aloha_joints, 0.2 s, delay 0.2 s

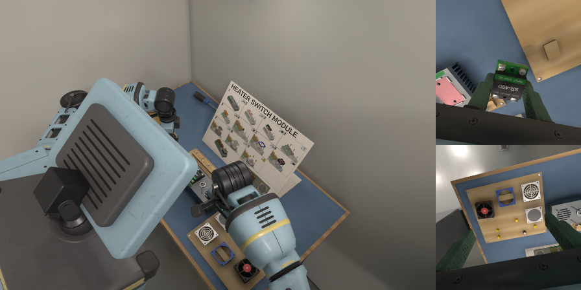R joints 141 39 -90 114 -65 96 -103, 407 -146 237, 0 0 -100, 0 100 0, 110. L joints 108 55 -79 97 86 -95 1, 526 326 78, 1 0 -100, 65 76 1, 44. Torso joints 414. Base. Camera 146 -379 973, 44 48 -76, 77 -64 4
[1.893, 0.959, -1.377, 1.699, 1.499, -1.662, 0.022, 0.40, 2.463, 0.673, -1.565, 1.997, -1.139, 1.681, -1.792, 1.00, 0.414, 0.000, 0.000, 0.000]

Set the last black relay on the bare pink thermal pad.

[1.903, 0.786, -1.358, 1.779, 1.508, -1.709, 0.799, 0.31, 2.462, 0.673, -1.565, 1.998, -1.139, 1.679, -1.792, 1.00, 0.415, 0.000, 0.000, 0.000]
